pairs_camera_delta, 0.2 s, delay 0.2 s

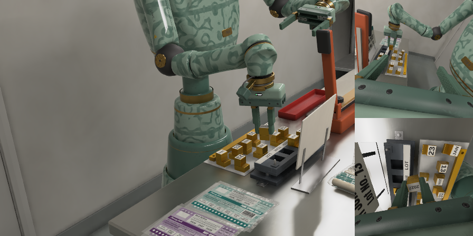R 230 28 1231, 15 91 39, -89 -5 45, 25. L 381 -281 1465, -71 53 -46, -67 -30 68, 110. Base. Camera 617, -8 -92 -38

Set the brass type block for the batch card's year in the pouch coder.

R: position x=+21 y=+0 z=-5 rotation rx=+8.3 ry=+43.1 rz=+15.6 grip=-25 | L: position x=+0 y=+0 z=+0
